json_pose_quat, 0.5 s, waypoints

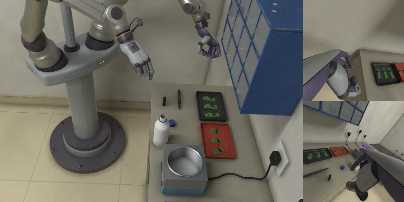R 600 -22 184, 13 17 -98, 98 -19 10, 15, tips 16 25 137, 25 77 138, 6 36 98, -11 30 88. L 612 358 90, 38 -70 -61, -54 -70 46, 8, tips 17 -30 112, 25 -72 114, 5 -36 99, -11 -31 88. Camera 1283 -655 952, -51 50 -70, 67 74 5
{"right": {"position": [0.600, -0.022, 0.184], "rotation": [0.025, -0.763, -0.638, -0.106], "gripper": 0.015, "thumb": [0.016, 0.025, 0.137], "index": [0.025, 0.077, 0.138], "middle": [0.006, 0.036, 0.098], "ring": [-0.011, 0.030, 0.088]}, "left": {"position": [0.612, 0.358, 0.090], "rotation": [0.331, 0.874, -0.199, 0.295], "gripper": 0.008, "thumb": [0.017, -0.030, 0.112], "index": [0.025, -0.072, 0.114], "middle": [0.005, -0.036, 0.099], "ring": [-0.011, -0.031, 0.088]}}

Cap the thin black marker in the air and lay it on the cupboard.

{"right": {"position": [0.640, 0.037, 0.116], "rotation": [-0.100, -0.690, -0.717, -0.002], "thumb": [0.016, 0.026, 0.137], "index": [0.024, 0.077, 0.138], "middle": [0.005, 0.036, 0.098]}, "left": {"position": [0.658, 0.373, 0.045], "rotation": [0.157, 0.949, -0.260, 0.086], "thumb": [0.018, -0.030, 0.112], "ring": [-0.011, -0.031, 0.089]}}
